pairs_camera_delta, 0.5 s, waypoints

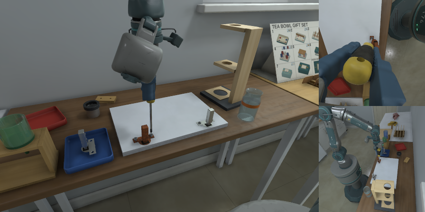R -28 -29 450, 0 84 54, 10 53 -84, 26. Base. Camera 378, 1 -85 -53

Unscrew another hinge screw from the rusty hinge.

position x=+1 y=-3 z=+4 rotation rx=-0.6 ry=+54.7 rz=+34.8 grip=-8 | base forward=+0 left=+0 turn_left=+0.0
